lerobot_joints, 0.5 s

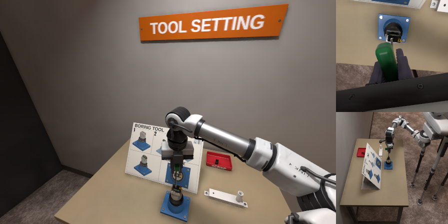R joints 65 104 -71 121 -69 98 55, 624 -9 231, 0 0 -100, 8 -100 0, 17. Torso joints 664. Base. Camera 262 5 640, 91 5 -41, 5 -100 0
{"j1.pos": 64.8, "j2.pos": 103.6, "j3.pos": -71.4, "j4.pos": 121.0, "j5.pos": -68.6, "j6.pos": 98.2, "j7.pos": 55.4, "grip.pos": 16, "t1.pos": 663.8, "forward.pos": 0.0, "left.pos": 0.0, "turn_left.pos": 0.0}

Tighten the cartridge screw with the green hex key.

{"j1.pos": 64.8, "j2.pos": 103.1, "j3.pos": -71.1, "j4.pos": 120.9, "j5.pos": -68.9, "j6.pos": 98.8, "j7.pos": -9.8, "grip.pos": 0, "t1.pos": 664.5, "forward.pos": 0.0, "left.pos": 0.0, "turn_left.pos": 0.0}
